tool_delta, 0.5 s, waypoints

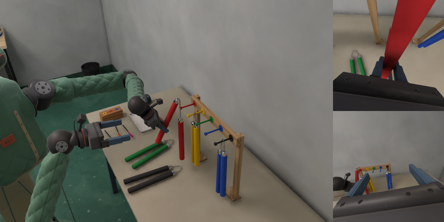R -196 685 904, 93 7 36, 37 -13 -92, 110. L -64 990 1302, 59 80 13, 18 3 -98, 27. Camera 1288, -3 56 83, 100 6 0

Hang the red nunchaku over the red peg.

R500500500500500500500 L527420501523482512488
